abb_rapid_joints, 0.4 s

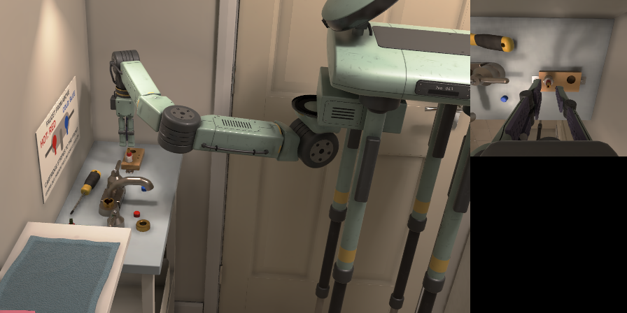R joints -26 99 84 85 81 96 115, 770 -167 98, 0 0 -100, 9 -100 0, 26. Torso joints 621. Camera 331 1394 954, 6 -87 -49, -99 -10 6
MoveAbsJ [-26.2,99.0,84.2,85.1,81.4,96.3,114.8], vmax, fine, tool0;
g_MoveTo 26.2;
Set_torso [620.7];

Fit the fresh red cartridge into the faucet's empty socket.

MoveAbsJ [-26.5,97.2,85.8,86.1,82.9,94.5,115.0], vmax, fine, tool0;
